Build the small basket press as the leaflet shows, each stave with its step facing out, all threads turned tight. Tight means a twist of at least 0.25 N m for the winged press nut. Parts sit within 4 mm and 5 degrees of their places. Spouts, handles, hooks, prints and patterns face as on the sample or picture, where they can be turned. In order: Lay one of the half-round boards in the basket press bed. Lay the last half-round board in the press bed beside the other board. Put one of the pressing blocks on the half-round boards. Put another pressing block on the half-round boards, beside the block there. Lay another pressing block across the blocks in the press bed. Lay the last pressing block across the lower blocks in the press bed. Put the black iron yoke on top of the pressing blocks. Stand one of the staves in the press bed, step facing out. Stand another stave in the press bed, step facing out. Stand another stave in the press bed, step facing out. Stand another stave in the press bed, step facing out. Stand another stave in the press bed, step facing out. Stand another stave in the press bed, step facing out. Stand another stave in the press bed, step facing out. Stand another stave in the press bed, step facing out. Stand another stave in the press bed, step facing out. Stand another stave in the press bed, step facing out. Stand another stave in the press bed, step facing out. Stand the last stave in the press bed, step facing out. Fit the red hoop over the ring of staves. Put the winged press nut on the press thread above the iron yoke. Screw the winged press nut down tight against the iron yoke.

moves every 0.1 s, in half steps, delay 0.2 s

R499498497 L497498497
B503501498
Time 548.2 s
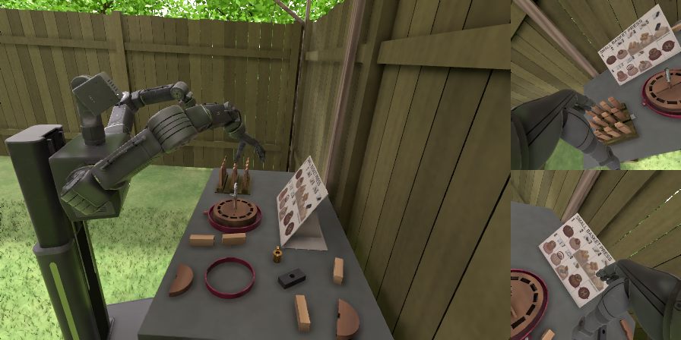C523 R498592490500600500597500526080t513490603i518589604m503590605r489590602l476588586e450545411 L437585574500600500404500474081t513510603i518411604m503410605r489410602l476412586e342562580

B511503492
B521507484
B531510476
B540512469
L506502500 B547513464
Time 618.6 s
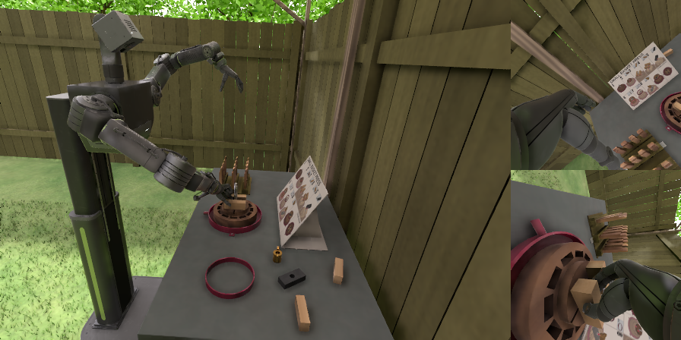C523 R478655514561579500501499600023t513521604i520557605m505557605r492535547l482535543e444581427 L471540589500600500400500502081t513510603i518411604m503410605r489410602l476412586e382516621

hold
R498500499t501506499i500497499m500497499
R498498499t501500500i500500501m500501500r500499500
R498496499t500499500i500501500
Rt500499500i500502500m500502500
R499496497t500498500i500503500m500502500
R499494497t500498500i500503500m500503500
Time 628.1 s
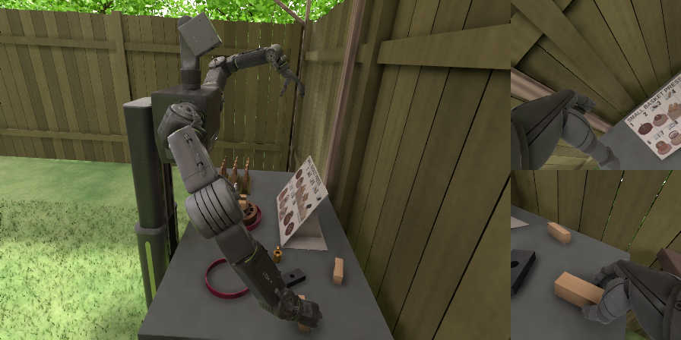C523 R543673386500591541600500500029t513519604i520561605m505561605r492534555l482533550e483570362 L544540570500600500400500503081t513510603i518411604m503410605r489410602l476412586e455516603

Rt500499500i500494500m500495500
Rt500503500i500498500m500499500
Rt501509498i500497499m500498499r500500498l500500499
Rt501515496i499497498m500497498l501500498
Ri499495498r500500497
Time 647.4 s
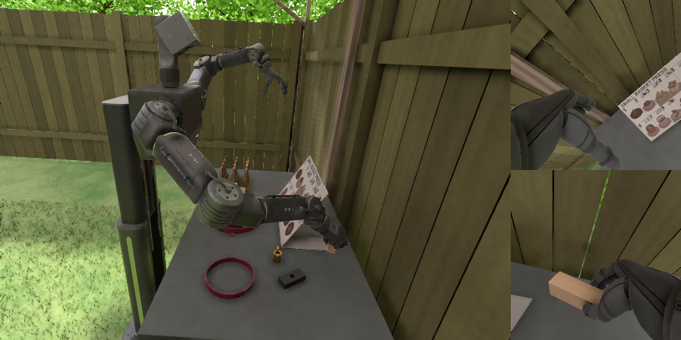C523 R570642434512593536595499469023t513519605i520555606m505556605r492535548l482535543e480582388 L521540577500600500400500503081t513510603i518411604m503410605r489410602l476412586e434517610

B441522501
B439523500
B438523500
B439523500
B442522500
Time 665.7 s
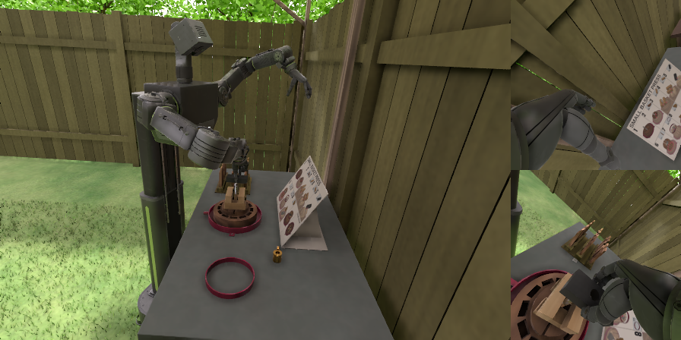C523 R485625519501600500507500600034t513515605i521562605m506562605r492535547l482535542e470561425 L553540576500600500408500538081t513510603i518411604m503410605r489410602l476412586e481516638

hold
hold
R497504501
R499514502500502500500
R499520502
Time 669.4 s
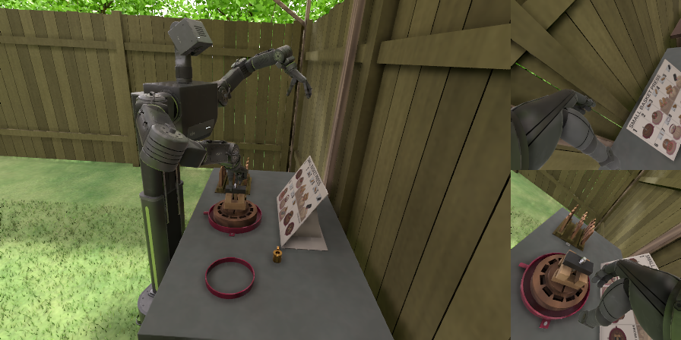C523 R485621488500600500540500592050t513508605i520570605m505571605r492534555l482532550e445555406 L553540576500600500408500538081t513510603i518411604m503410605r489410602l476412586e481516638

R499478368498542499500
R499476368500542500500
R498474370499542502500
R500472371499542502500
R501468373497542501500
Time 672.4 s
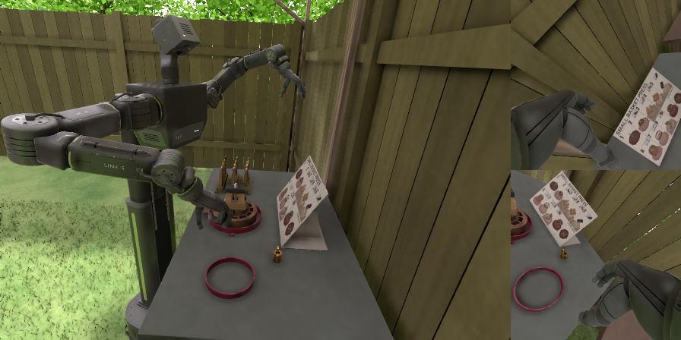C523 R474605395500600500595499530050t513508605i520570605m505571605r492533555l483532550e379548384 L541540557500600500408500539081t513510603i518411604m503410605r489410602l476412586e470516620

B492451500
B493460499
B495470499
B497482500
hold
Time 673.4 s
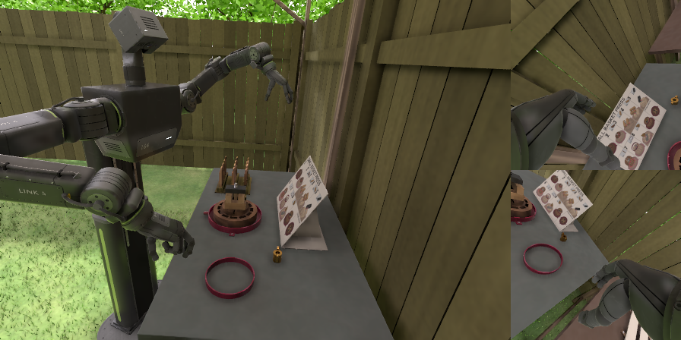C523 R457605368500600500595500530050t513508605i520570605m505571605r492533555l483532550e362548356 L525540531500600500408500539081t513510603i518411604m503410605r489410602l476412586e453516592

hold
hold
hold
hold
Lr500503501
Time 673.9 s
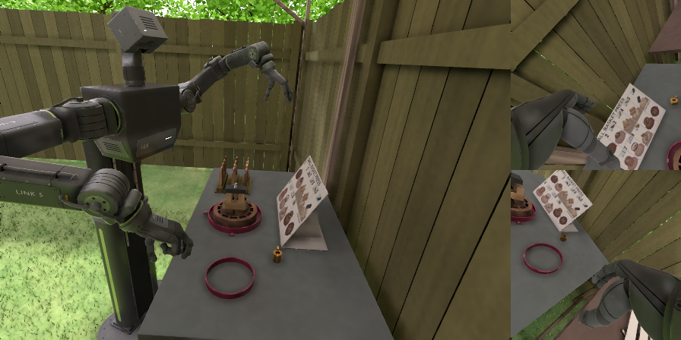C523 R456605367501600500595499530050t513508605i520570605m505571605r492533555l483532550e362548357 L524540529500600500408500539081t513510603i518411604m503410605r489410602l476412586e453516592

Li501500500m501500500r500520500l501510505
Li502500500r501549484l504536503
Lm502500500r502552463l506554484
Lr502535457l505544462
hold
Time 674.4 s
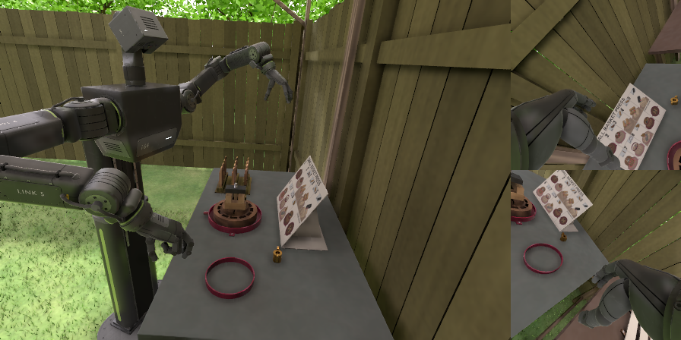C523 R457605367500600500595499530050t513508605i520570605m505571605r492533555l483532550e362548357 L524540530500600500408500539081t513510603i519411604m504410605r490432602l478424591e453516592

Ll501503479
Ll500499493
Lr500500498
L500498500499502497500r500500498l500499497
L503498499498504495500
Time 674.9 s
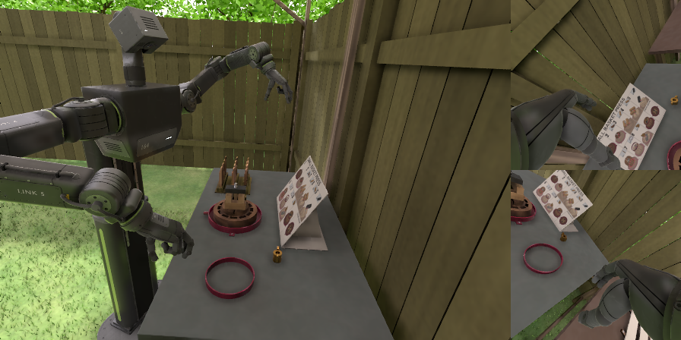C523 R457605367500600500595499530050t513508605i520570605m505571605r492533555l483532550e362548357 L524540530500600500408500539081t513511603i520411604m505410605r492467559l482468553e453516592

L508498497497506490500r500500498
L515496495494508487500
L520494493493512480500
L525490491489516474500
L529488488487518469500e518562514
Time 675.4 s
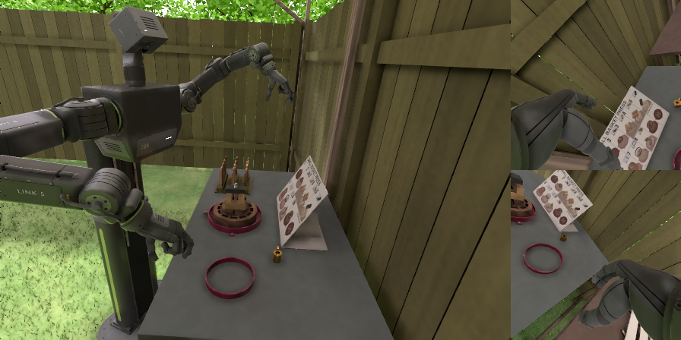C523 R457605367500600500595499530050t513508605i520570605m505571605r492533555l483532550e362548357 L526539529504600498409505542081t513511603i520411604m505410605r492467556l482467550e454518593

L534484486485520462500e523574512
L538480481486522455500e524580510
L539472477484522448500
L536464474484522444500
L535456473482522437500
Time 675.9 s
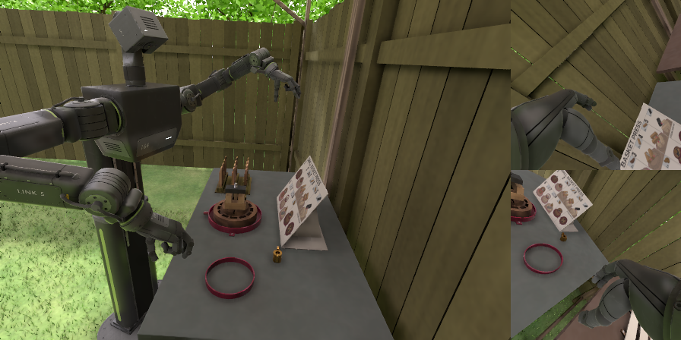C523 R457605367500600500595499530050t513508605i520570605m505571605r492533555l483532550e362548357 L534536525528595487421531552081t513511603i520411604m505410605r492467556l482467550e457531595

L530446473481520430500
L525438475478516425500e540622471
L517428479477512418500e540626458
L507420481475506410500e542628444
L498414488476498404500e542628428
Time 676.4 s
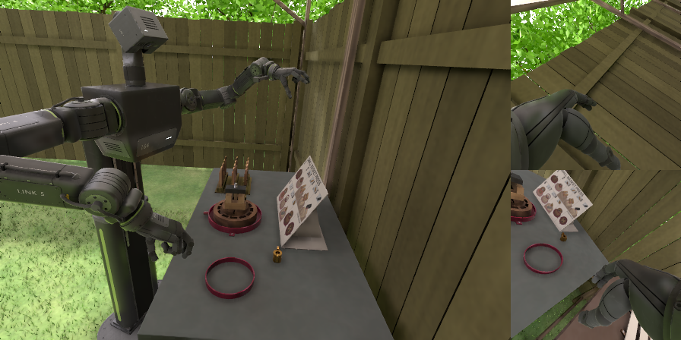C523 R457605367500600500595499530050t513508605i520570605m505571605r492533555l483532550e362548357 L543525519565568468455569556081t513511603i520411604m505410605r492467556l482467550e464553593

L492418503483484398500e538624416
L493434519491466397500e525612415
L493460529505450401500e512596423
L490486530517438408500e498584435
L482500529526432413500
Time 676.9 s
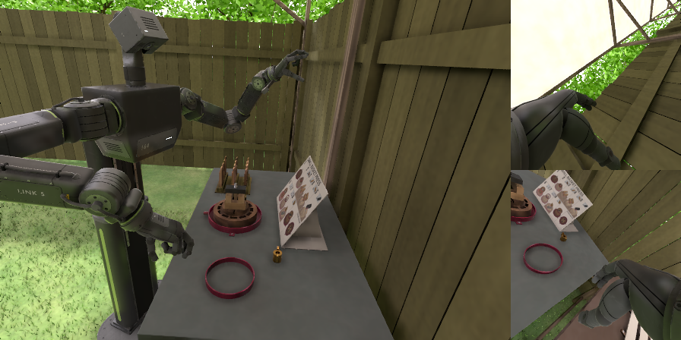C523 R457605367500600500595499530050t513508605i520570605m505571605r492533555l483532550e362548357 L545506518594503467513588545081t513511603i520411604m505410605r492467556l482467550e472579579

L465498538524428413500
L441476578505426412500e493582400
L421466634480432416500e500582364
L413484674460438428500e506572334
L420532683453440445500e505556315
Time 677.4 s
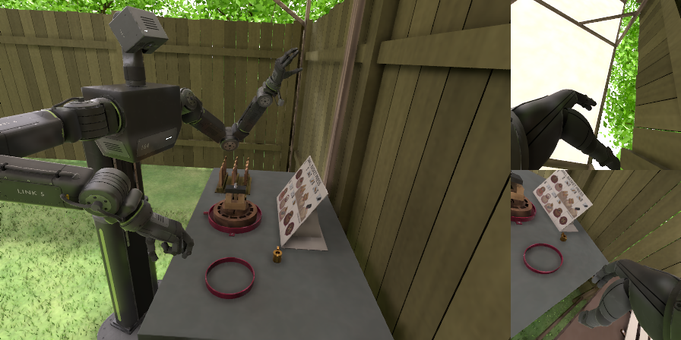C523 R457605367500600500595499530050t513508605i520570605m505571605r492533555l483532550e362548357 L539501528580440510537561570081t513511603i520411604m505410605r492467556l482467550e471597563

L432586671453440462500e500536302
L439638659447446477500e491516296
L427682660429454483500e484494302
L398722668409462479500e481476322
L360746677393470466500e490462358
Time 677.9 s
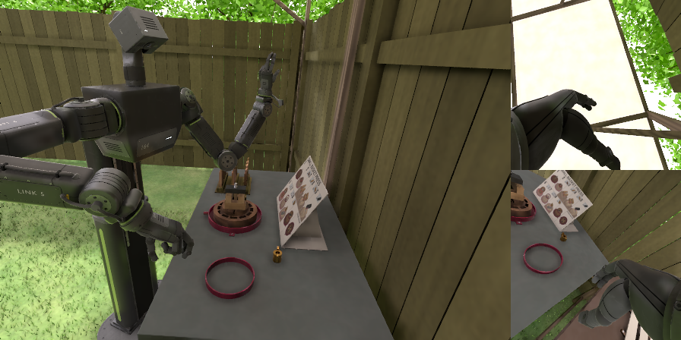C523 R457605367500600500595500530050t513508605i520570605m505571605r492533555l483532550e362548357 L520509567535427559531568567081t513511603i520411604m505410605r492467556l482467550e470610526

L332752678387480442500e512454406
L318748664393486418500e537450450
L320744633405486399500e553448480
L333738588419482384500e566442496
L357708544441472362500e587420509
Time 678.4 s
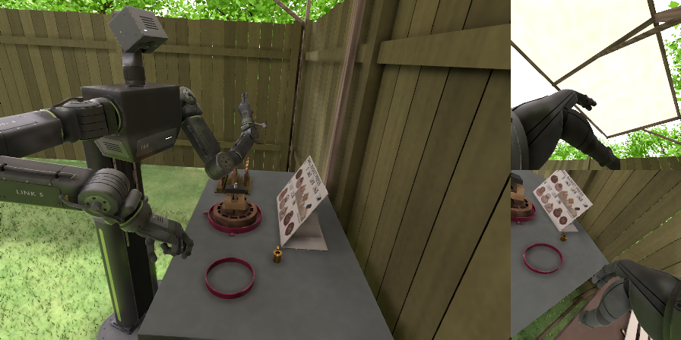C523 R456605367501600500595499530050t513508605i520570605m505571605r492533555l483532550e362548357 L489562605506482598548587513081t513511603i520411604m505410605r492467556l482467550e469604500

L399644511469458341500e613384526
L438576493491442333500e626350546
L469536486505428336500e618330560
L487528480508418346500e598322574
L499534471505412358500e572324578
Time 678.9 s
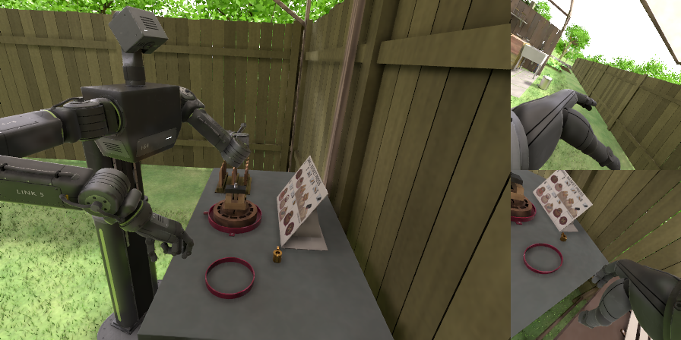C523 R457605367501600500595499530050t513508605i520570605m505571605r492533555l483532550e362548357 L461601616491521597600504508081t513511603i520411604m505410605r492467556l482467550e487586502

L512540464500410371500e548330586
L527540459494410381500e526342586
L541538456490410390500e508354583
L553534454486412400500e492366585
L559528455483414409500e481382585
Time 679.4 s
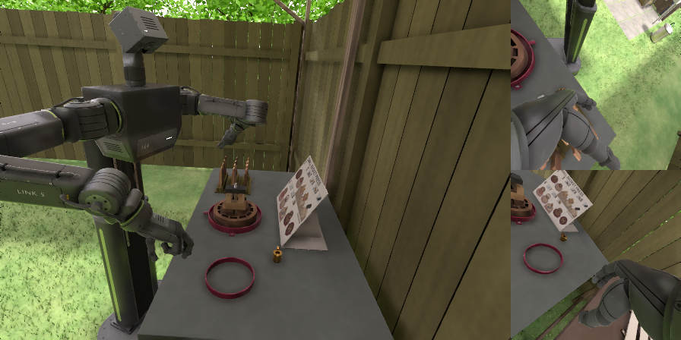C523 R457605367501600500595499530050t513508605i520570605m505571605r492533555l483532550e362548357 L460610608462543582529421554081t513511603i520411604m505410605r492467556l482467550e502549519

L564520459477418418500e473396584
L565514461474424425500e465408583
L564508465473430433500e460420579
L562500469472434441500e458434572
L558496474473440448500e459446565
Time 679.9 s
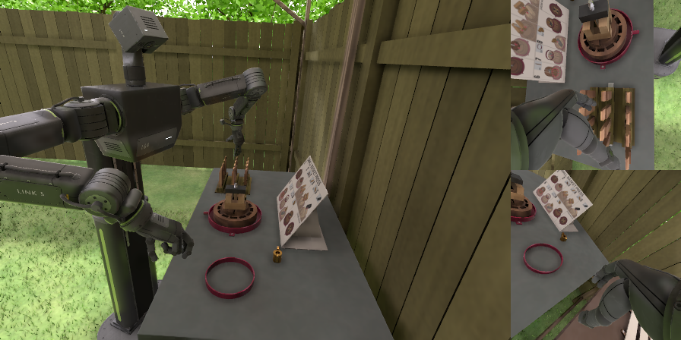C523 R457605367500600500595499530050t513508605i520570605m505571605r492533555l483532550e362548357 L474617597462580546439441552081t513511603i520411604m505410605r492467556l482467550e498523537

L552494478473446455500e461456560
L546492482475454460500e464466552
L539490483477460467500e467474545
L533490487481466473500e470480538
L525492491483472478500
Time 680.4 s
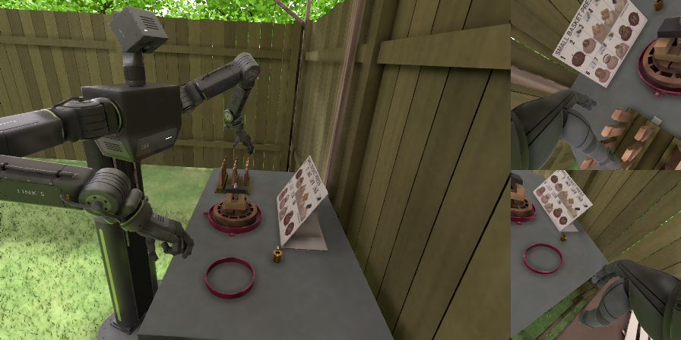C523 R457605367500600500595499530050t513508605i520570605m505571605r492533555l483532550e362548357 L488617589484598515405481523081t513511603i520411604m505410605r492467556l482467550e489511551

L518492492488480482500
L512494496490486487500
L507496499
hold
hold
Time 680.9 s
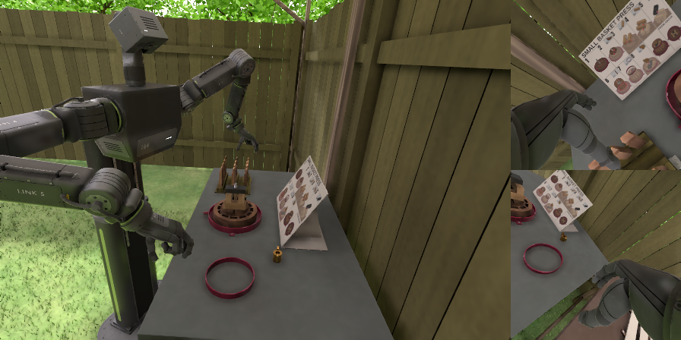C523 R457605367500600500595499530050t513508605i520570605m505571605r492533555l483532550e362548357 L494615587499600501400499504081t513511603i520411604m505410605r492467556l482467550e484507558

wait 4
L496500500
hold
hold
hold
L497510501t500498500i500504501m500502500
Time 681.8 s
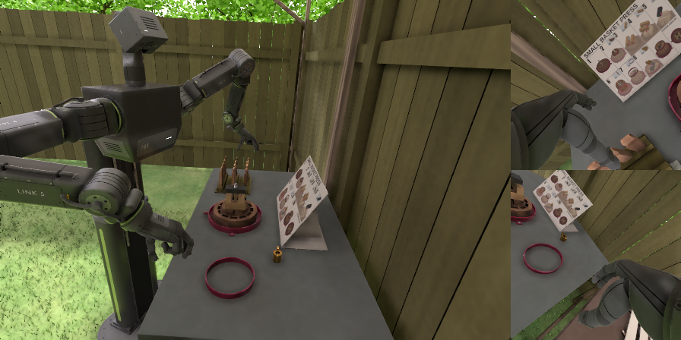C523 R457605367500600500595499530050t513508605i520570605m505571605r492533555l483532550e362548357 L495615587500600500400500503081t513511603i520411604m505410605r492467556l482467550e484507558

L497526501t500493501i500510501m500507500
L499548502t500488501i500514501m500512500
L499566504t500485501i500512500m500512500
L499574502t500487500i500511500m500512500
L497570501t500488500i500511500m500512500e499554545
L497554501501498498500t500487500i500512500m500512500
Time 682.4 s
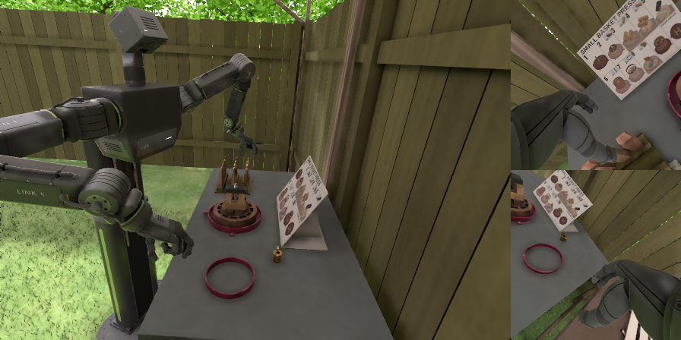C523 R457605367501600500595499530050t513508605i520570605m505571605r492533555l483532550e362548357 L495623587500600500400500503064t513500605i520424605m505421605r492467556l482467550e485513562

L497536501t500487500i500512500m500512500
Lt500489500i500505500m500512500
Lt500497500i500506500m500505500
L498500499t500497500m500505500
Lt500497499i500504499m500502499r500499499
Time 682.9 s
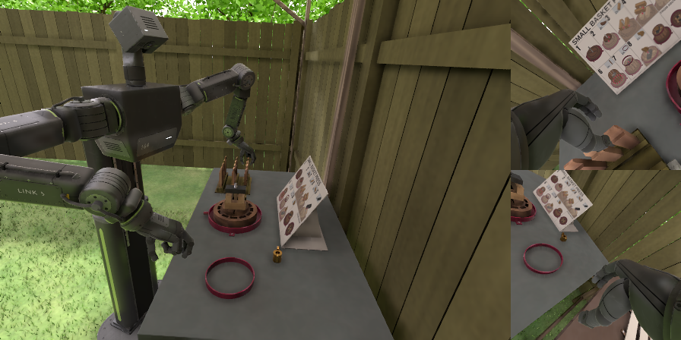C523 R457605367500600500595499530050t513508605i520570605m505571605r492533555l483532550e362548357 L495634587500600500400500502029t513481605i520440606m505439605r492467556l482467550e485522569

Lt501484495i499508497m500509497r500500498l500500499
L497502501t500497500i500503500m500504500r500499500l500501500
L497514501500502500500i500499500m500500501
L498528499t500502501i500499501m500499501r500499498l500500499
L498540499t500502501i501500501r500500501l501500500
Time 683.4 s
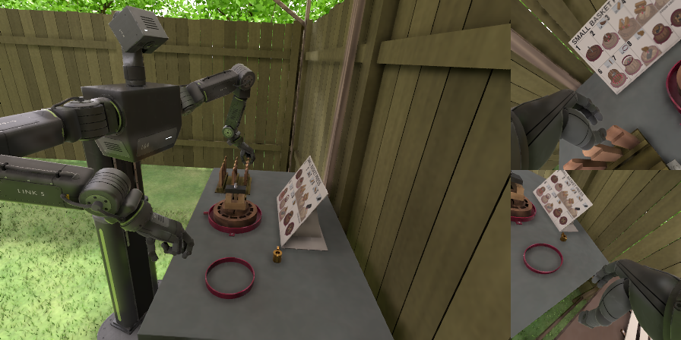C523 R457605367500600500595499530050t513508605i520570605m505571605r492533555l483532550e362548357 L495634587500600500400500502010t513470602i519448604m505448604r492467555l482467549e485522570

L497544501t500499500i500500501r500501500
L497540501t500497499i500501499m500503499r500500499l500500499
L497530501t500497501i500504500m500504501r500500501l500500501
L497518501t500497501i500505500m500504501r500500501
Lt500498501i500503501m500504501r500500501l500500501
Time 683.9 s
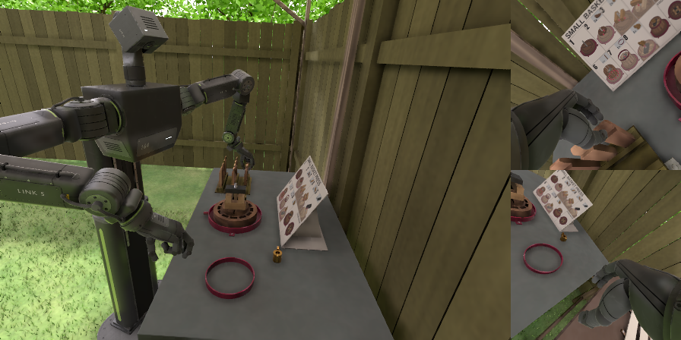C523 R457605367500600500595499530050t513508605i520570605m505571605r492533555l483532550e362548357 L495643587500600500400500503014t513474604i520446605m505447605r492466555l482468549e484529574

Lt500495500i500505500m500505500
Lt500494500i500506500m500506500
Lt500499500i500506500m500504500
Lt500495498i500502499m500502499
Lt500491497i499502498m499503498r500500498l501499498
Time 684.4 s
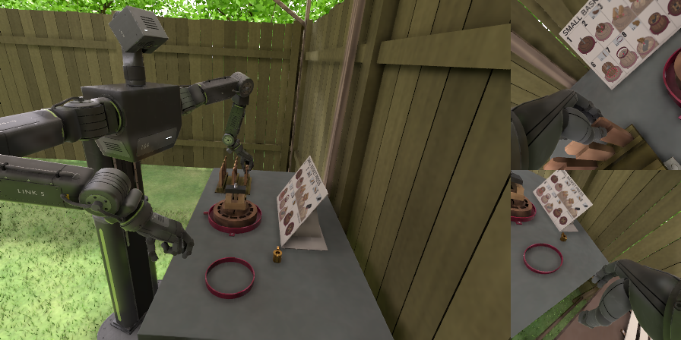C523 R457605367500600500595499530050t513508605i520570605m505571605r492533555l483532550e362548357 L494645587500600500400500503005t513470605i520452606m506453606r492466556l482467550e483531575

Ll501500498
Lt501490497i499504499m500505498r500500497
L498490499i499505499m500505498l500500498
L498474499
L499456497500504500500r500500498l500500498
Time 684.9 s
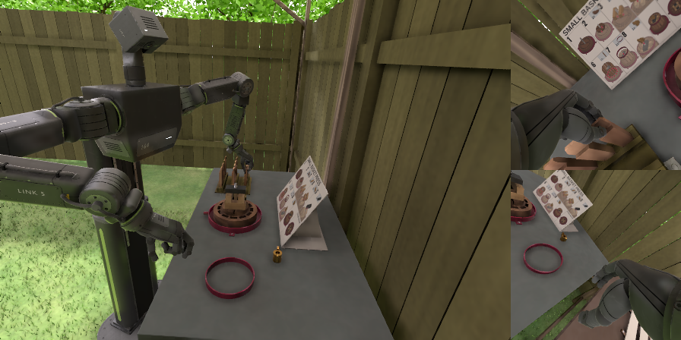C523 R457605367500600500595500530050t513508605i520570605m505571605r492533555l483532550e362548357 L494645587500600500400500503004t513469605i520452606m505453606r492466554l483467548e483531575

L501444492500512500500
L506444479500528500500
L512458460498552499500
L517474447498572499500r500499499l500499499
L520486439500584500500
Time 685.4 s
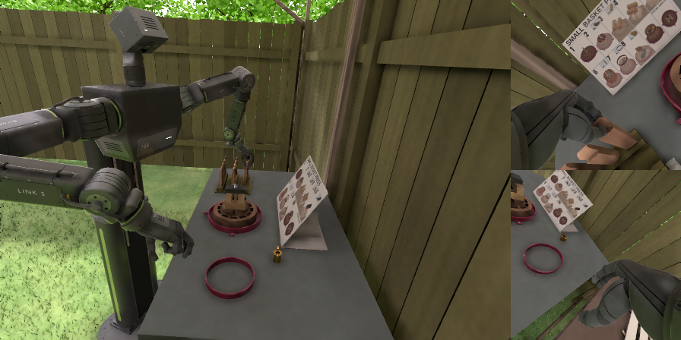C523 R457605367500600500595500530050t513508605i520570605m505571605r492533555l483532550e362548357 L495636585500600500401500511004t513470605i520453606m505453606r492466551l482467546e485524570

L521490437500588500500
L522492435500588500500
L520492435497588501500
L520492433497588501500
L520490435498588499500
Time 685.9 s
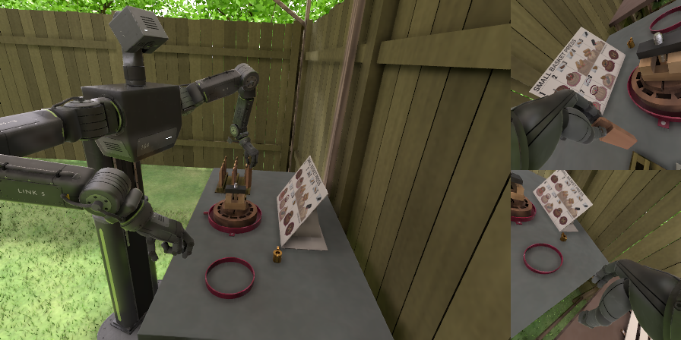C523 R457605367500600500595500530050t513508605i520570605m505571605r492533555l483532550e362548357 L500632572500600500425500566004t513470605i520453606m505453606r492465550l482466545e490521561

L522490435500588500500
L522490435500588500500
L520492435500588500500
L520492435498586499500
L519492436498586499500
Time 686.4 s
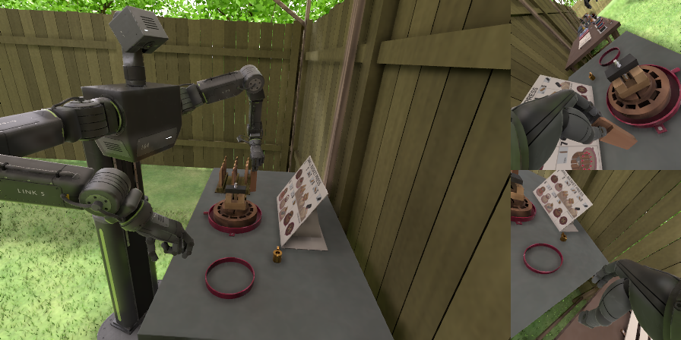C523 R457605367500600500595500530050t513508605i520570605m505571605r492533555l483532550e362548357 L505630557500600500483500599004t513470605i520453606m505453606r492465550l482466545e496522547

L521494437500586500500
L522494435500588500500
L522496435500588500500
L520498435498586499500
L520500435498586499500e495524405
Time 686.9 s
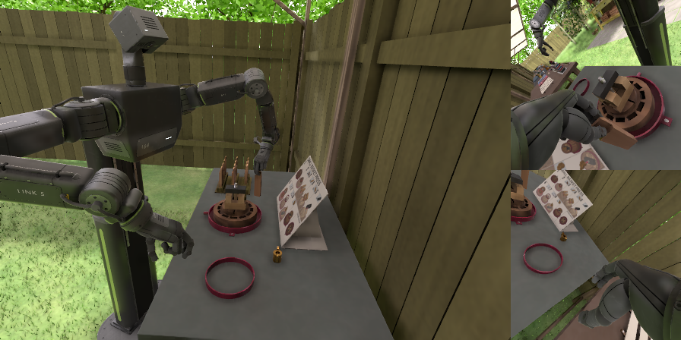C523 R457605367500600500595500530050t513508605i520570605m505571605r492533555l483532550e362548357 L510629543500600500549500587004t513469605i520453606m505453606r492465550l482466545e499525529

L517500436500586500500e487524398
L513498434500586500500e481526396
L508498436500586500500e475520402
L489502446500576500500e470514408
L463506464500556500500e467504420
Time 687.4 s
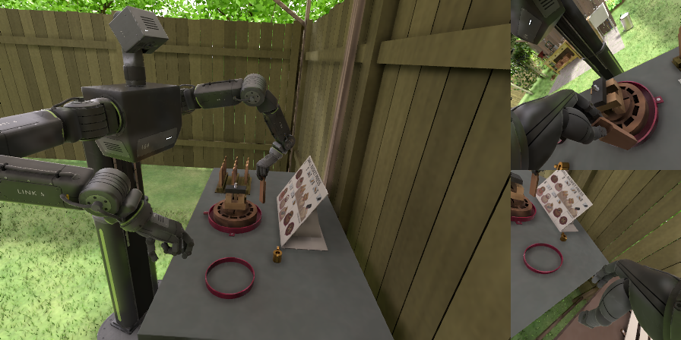C523 R457605367500600500595500530050t513508605i520570605m505571605r492533555l483532550e362548357 L515629528500600500593500537004t513469605i520453606m505453606r492465550l482466545e498530507

L449508482500534500500e471500439
L450508495
L465506501500506500500
hold
hold
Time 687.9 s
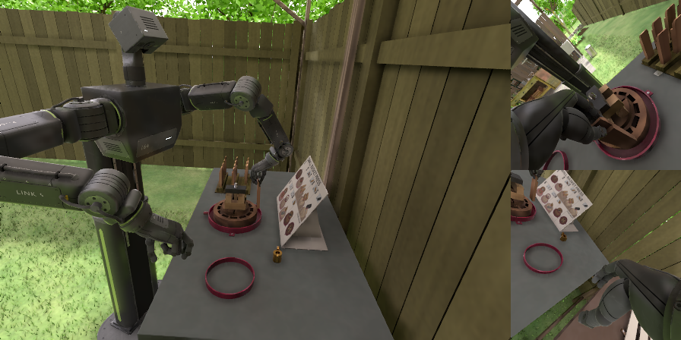C523 R456605367500600500595499530050t513508605i520570605m505571605r492533555l483532550e362548357 L508630520500600500600500498004t513469605i520453606m505453606r492465550l482466545e492530491

hold
hold
hold
L494502504500502500500
L490506504499502502500
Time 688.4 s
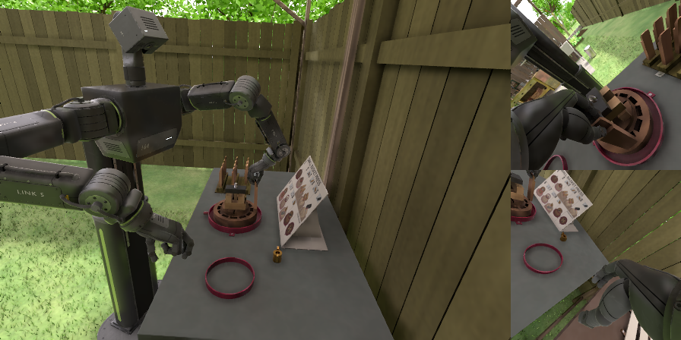C523 R457605367500600500595499530050t513508605i520570605m505571605r492533555l483532550e362548357 L506631520500600500600500497004t513469605i520453606m505453606r492465550l482466545e491530490

L488508504499504502500
L488508504499504502500
L488508504499504502500e497512490
L487508506499504502500
L490510504499502502500
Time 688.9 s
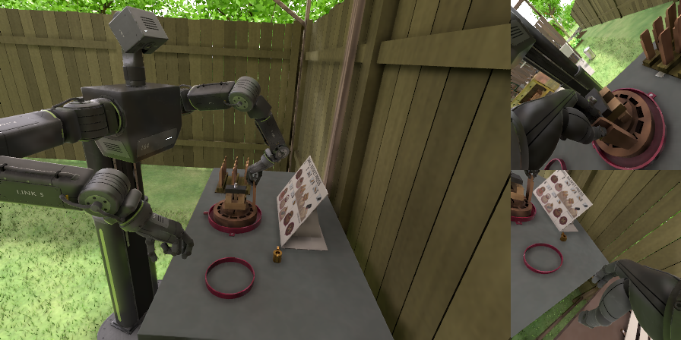C523 R457605367501600500595499530050t513508605i520570605m505571605r492533555l483532550e362548357 L504632520499600500600501495004t513469605i520453606m505453606r492465550l482466545e491531490

L495512502
L497512501
L499512504
L499508504
hold
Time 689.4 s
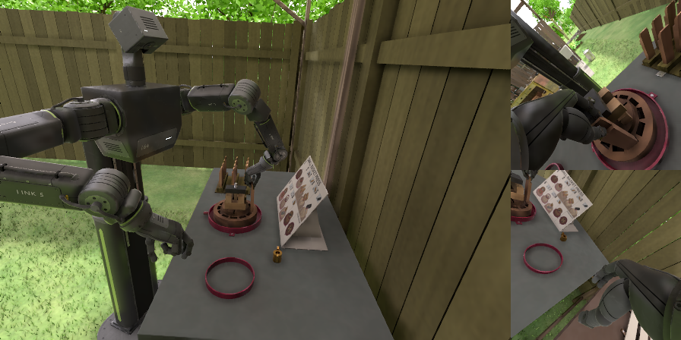C523 R457605367501600500595499530050t513508605i520570605m505571605r492533555l483532550e362548357 L503634520497600499600503494004t513469605i520453606m505453606r492465550l482466545e491533489

hold
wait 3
L500498504
hold
hold
L499500502
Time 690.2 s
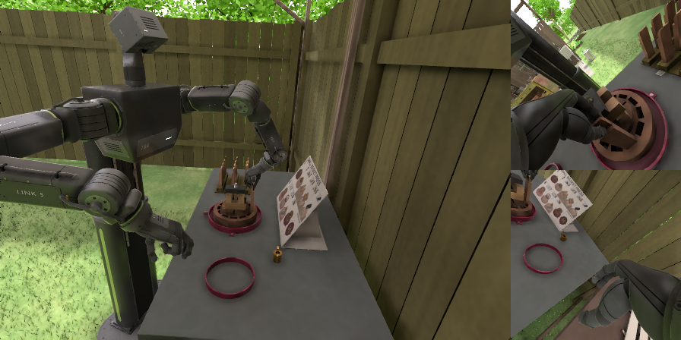C523 R457605367501600500595499530050t513508605i520570605m505571605r492533555l483532550e362548357 L503635520497600499600503494004t513469605i520453606m505453606r492465550l482466545e491534489

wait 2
L499510502
L499518502
L497524503
L497524503
L499522502
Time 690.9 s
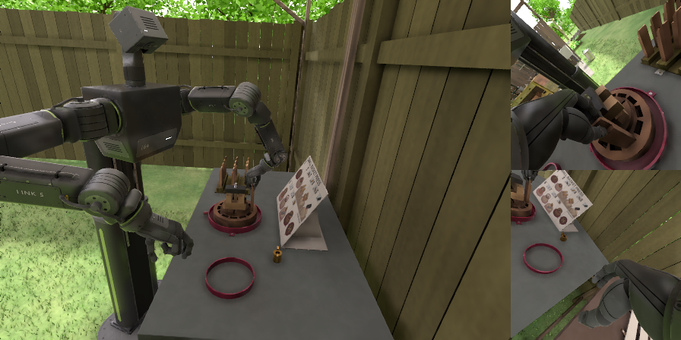C523 R457605367501600500595499530050t513508605i520570605m505571605r492533555l483532550e362548357 L503637520497600499600503493004t513469605i520453606m505453606r492465550l482466545e492535489

L499516502
hold
hold
hold
L499502502t501496499i500503499m500502499
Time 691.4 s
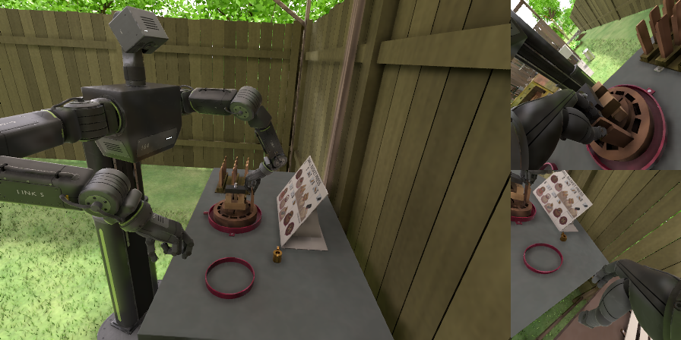C523 R457605367501600500595499530050t513508605i520570605m505571605r492533555l483532550e362548357 L503641520497600499600503494004t513470605i520453606m505454606r492465550l482466545e492539490

Lt500499500i500499500m500499500
L501500503t500501500
L501498503t500501500i500498500m500498500
L501492503t500502500i500497500m500497500
L499484502t500503500i500497500m500496500
L499474502t500504500i500495500m500493500r500500502l500500501
L499466504t500502499m500495499r500501502l500500502
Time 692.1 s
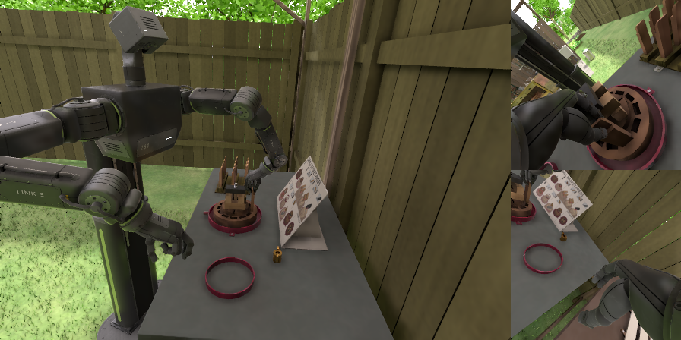C523 R457605367500600500595499530050t513508605i520570605m505571605r492533555l483532550e362548357 L503641520497600499600503494008t513472605i520451606m505452606r492465550l482466545e493539490

L499458504m500497499r500502503l500500503
L499454502r500501503
L499458502i500500499m500501500r500500503
L499470502r500500501l500500501e494474500
L497482503r500499501l500500501e499484504
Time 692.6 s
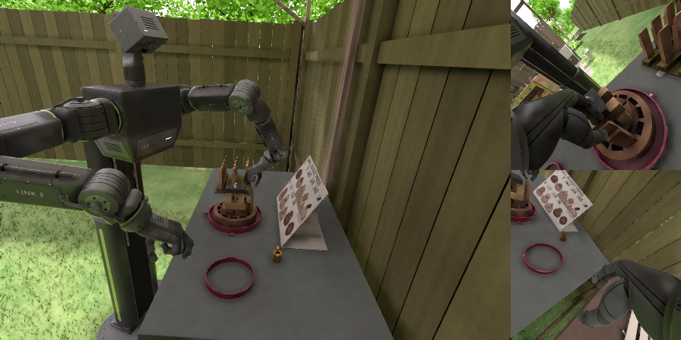C523 R457605367501600500595499530050t513508605i520570605m505571605r492533555l483532550e362548357 L503633520498600499600502494016t513475604i520446606m505446605r492467553l482466548e491533489

Ll500501502
L499498502
hold
hold
hold
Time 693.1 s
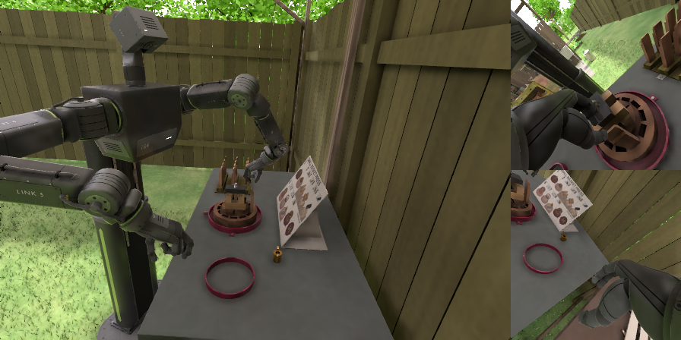C523 R457605367500600500595499530050t513508605i520570605m505571605r492533555l483532550e362548357 L503629520497600499600502494015t513475604i520447605m505447605r492466555l482467550e490529489

hold
L499500504
L499498504
R499488504e503492499 L499490504e500492500
R499472504e503476499 L499474502e500476500
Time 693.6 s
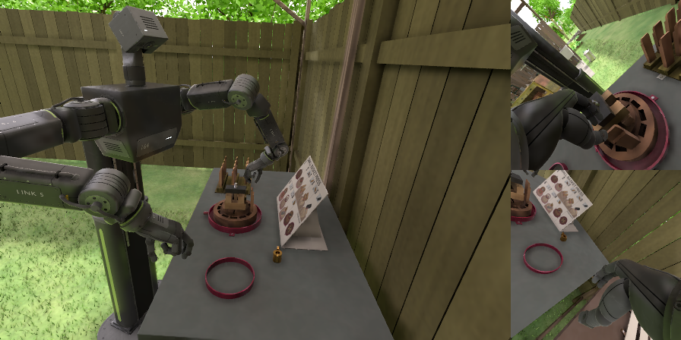C523 R457605367501600500595499530050t513508605i520570605m505571605r492533555l483532550e362548357 L503629520497600499600503494015t513475604i520446605m505447605r492466555l482467550e490529489

R499454504e503460499 L499456502e498460499
R499442504e503450499 L499442504e497448497
R499440504e503448499 L499440504e498446499
R499444502e503448499 L499446504e500448500
R499448502e503450499 L499450504e502452501
